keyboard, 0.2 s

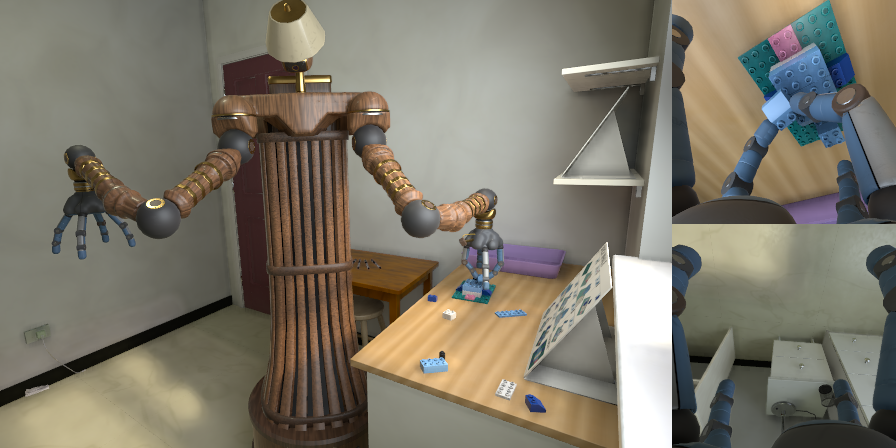R -801 279 1189, 0 100 0, 26 0 -97, 195, tips 0 -110 179, 109 0 179, 0 109 179, -109 0 179. L 530 480 1337, 1 100 0, -96 1 26, 25, tips 0 22 178, 116 0 177, 0 -22 178, -119 0 176. Base. Camera 566, -1 20 98, 100 4 0

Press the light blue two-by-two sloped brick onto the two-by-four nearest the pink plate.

L> a22 f3 w2 e10 x15
